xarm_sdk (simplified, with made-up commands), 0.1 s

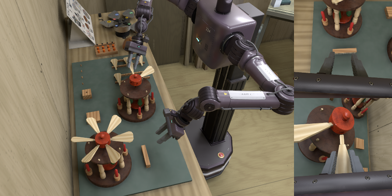R 507 -64 236, 45 53 -72, 84 0 54, 29. L 529 379 196, 59 -16 -79, -26 -96 0, 37. Base. Camera 810 978 1127, -24 -65 -72, -94 35 0
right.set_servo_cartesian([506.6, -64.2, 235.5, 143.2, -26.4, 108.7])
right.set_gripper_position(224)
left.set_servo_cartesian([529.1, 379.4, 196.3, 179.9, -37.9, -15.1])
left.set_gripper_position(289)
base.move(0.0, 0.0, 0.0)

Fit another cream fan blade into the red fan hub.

right.set_servo_cartesian([506.8, -62.9, 235.8, 143.2, -26.4, 108.7])
right.set_gripper_position(3)
left.set_servo_cartesian([529.0, 379.5, 196.3, 179.9, -37.8, -15.2])
base.move(-0.2, 0.0, 0.0)
